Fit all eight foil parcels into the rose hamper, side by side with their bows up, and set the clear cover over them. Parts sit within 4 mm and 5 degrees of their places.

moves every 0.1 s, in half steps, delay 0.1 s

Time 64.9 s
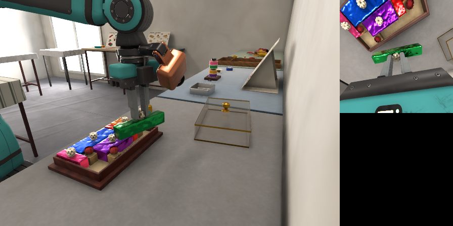C522 R478550373504600496565500576020

R469508562499462498500
R473514556499470498500
R477522542
R487530525502494499500
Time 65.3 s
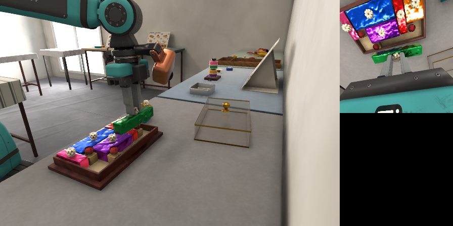C522 R473552383505600496548501588020

R493530511
R497522503
hold
R498502501
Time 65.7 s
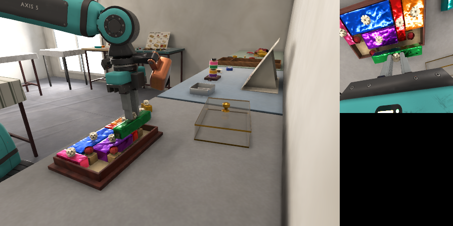C522 R471557386506600497545500589020

hold
hold
R498510501
R500522500
R500532500
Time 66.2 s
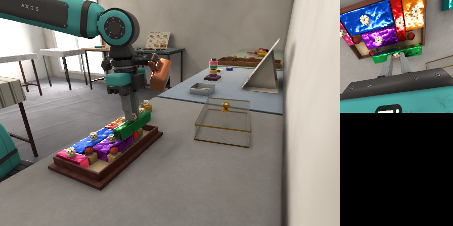C522 R471559386506600497545500589020

R500532500
R498526501
R496518501
R494510502
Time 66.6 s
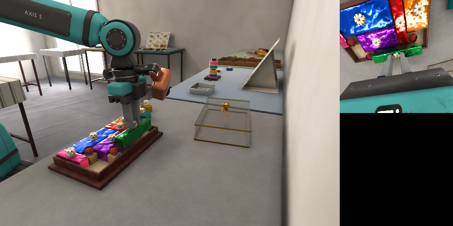C522 R471564386505600497545500589020

R491504505
R493506504
R496512501501500502500
R498520494504500505500
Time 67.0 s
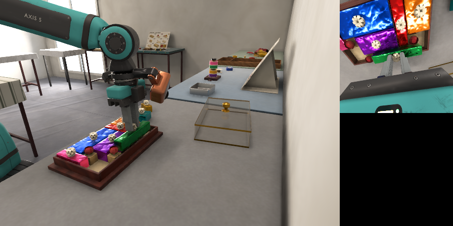C522 R470567387506600497545500589020

R498524488505500509500
R499520490504500507500
R500514494502500506500
hold
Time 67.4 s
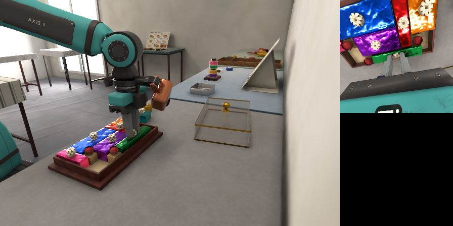C522 R471571385501600500545500589020

R498502501
hold
hold
R498500501500500500518
